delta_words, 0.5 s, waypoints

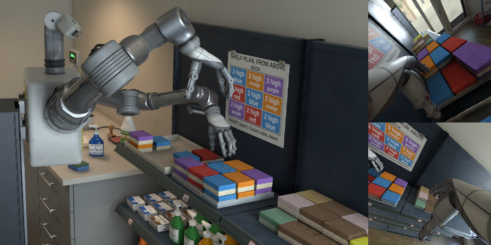R 75 317 1583, 0 100 0, 95 0 30, 104, tips 9 -10 133, 25 112 135, 7 113 135, -11 113 131. L 155 643 2067, 8 99 -10, -46 12 88, 104, tips 9 12 132, 24 -110 136, 6 -114 134, -11 -115 131. Base. Camera 733, 1 25 97, 100 -3 0

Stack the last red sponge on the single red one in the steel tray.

R away 1 L left 61 down 20 away 134 tipaway 6 cw 1 tipleft 3t500501500i501496498m500500500r500500500 B500500500
